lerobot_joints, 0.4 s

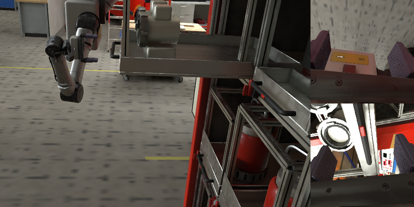R joints -9 30 106 124 103 -95 66, 123 -609 1570, 100 1 0, 0 0 -100, 94. L joints 132 15 -89 95 -49 97 -97, 379 -13 1727, 0 0 -100, 0 -100 0, 94. Torso joints 733. Camera 268 -1982 1932, 9 91 -41, 100 -7 7
{"right_j1.pos": -8.8, "right_j2.pos": 30.4, "right_j3.pos": 105.5, "right_j4.pos": 123.7, "right_j5.pos": 102.9, "right_j6.pos": -95.3, "right_j7.pos": 65.7, "right_grip.pos": 100, "left_j1.pos": 131.6, "left_j2.pos": 15.1, "left_j3.pos": -89.1, "left_j4.pos": 94.9, "left_j5.pos": -48.8, "left_j6.pos": 97.5, "left_j7.pos": -97.1, "left_grip.pos": 100, "t1.pos": 733.1}

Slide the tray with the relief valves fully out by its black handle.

{"done": true}
